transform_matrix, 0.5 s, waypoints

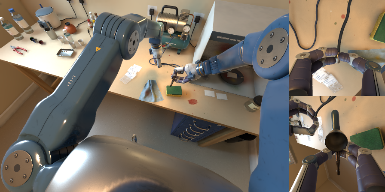R 611 2 141, 13 66 -74, -10 -73 -67, 1, tips 0 -8 145, 12 10 145, -12 10 146. L 711 122 105, 10 -13 -99, -88 -48 -3, 2, tips 0 12 130, 12 -6 130, -12 -9 131. Camera 144 22 676, 48 16 -86, 32 -95 -1
right matrix: 0.986 -0.103 0.133 0.611 -0.166 -0.731 0.661 0.002 0.029 -0.674 -0.738 0.141; gripper: 0.001; thumb: 0.000 -0.008 0.145; index: 0.012 0.010 0.145; middle: -0.012 0.010 0.146
left matrix: 0.468 -0.877 0.105 0.711 -0.868 -0.479 -0.130 0.122 0.164 -0.030 -0.986 0.105; gripper: 0.002; thumb: 0.000 0.012 0.130; index: 0.012 -0.006 0.130; middle: -0.012 -0.009 0.131

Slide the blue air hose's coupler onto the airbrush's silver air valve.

right matrix: 0.986 -0.103 0.135 0.611 -0.166 -0.731 0.662 0.002 0.031 -0.674 -0.738 0.142; gripper: 0.000; thumb: 0.000 0.024 0.123; index: 0.012 -0.016 0.130; middle: -0.012 -0.016 0.131
left matrix: 0.895 -0.445 -0.013 0.681 -0.432 -0.860 -0.272 0.109 0.110 0.249 -0.962 0.100; gripper: 0.000; thumb: 0.000 -0.006 0.117; index: 0.012 0.008 0.121; middle: -0.012 0.007 0.122
